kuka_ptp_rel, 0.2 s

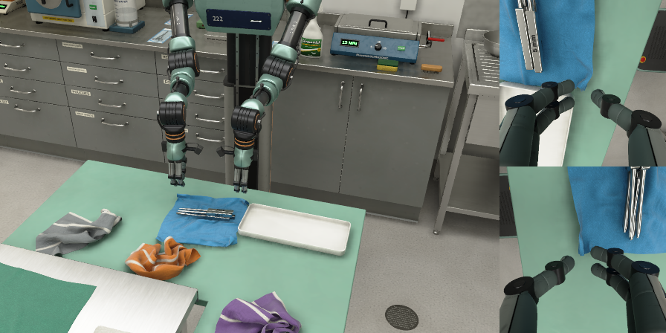R joints 38 -14 53 -9 -91 8, 599 -97 928, 0 4 -100, 100 1 0, 19, tips 0 -18 145, 12 17 147, -12 17 146. L joints 37 -14 55 -9 -92 9, 595 103 927, 0 -4 -100, -100 -1 0, 19, tips 0 19 145, 12 -18 146, -12 -17 147. Torso joints 860. Base. Camera 1927 348 1884, -83 -14 -55, -17 99 1

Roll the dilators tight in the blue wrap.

R: PTP_REL {A1 -0.46, A2 -0.15, A3 0.70, A4 -0.22, A5 -0.17, A6 -0.04}
R: GRIP(18.9)
L: PTP_REL {A1 -0.51, A2 -0.10, A3 0.76, A4 -0.14, A5 -0.17, A6 -0.09}
L: GRIP(19.2)
